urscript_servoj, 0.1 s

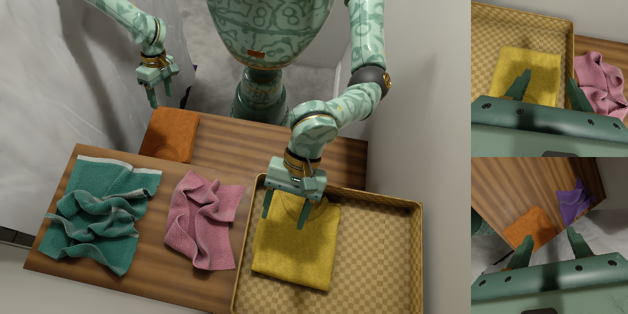R joints 98 60 -110 131 -140 79 -22, 403 -226 380, 37 8 -93, 91 -24 34, 61. L joints 72 19 -39 71 64 -103 -121, 685 202 537, 68 -1 -74, -2 -100 0, 65. Torso joints 525. Base. Camera 833 162 1202, -35 -13 -93, -29 96 -3
servoj([1.7155, 1.0479, -1.9142, 2.2868, -2.4361, 1.3843, -0.3867]) # right
rq_move(114) # right
servoj([1.2637, 0.3231, -0.6790, 1.2459, 1.1155, -1.7969, -2.1122]) # left
rq_move(105) # left
set_torso([0.525])
set_base([0.000, 0.000, 0.0000])

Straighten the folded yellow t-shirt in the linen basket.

servoj([1.7158, 1.0474, -1.9145, 2.2872, -2.4373, 1.3852, -0.3859]) # right
servoj([1.2177, 0.3594, -0.6626, 1.4057, 1.2196, -1.9534, -1.9946]) # left
rq_move(95) # left
set_base([0.000, 0.000, -0.0003])
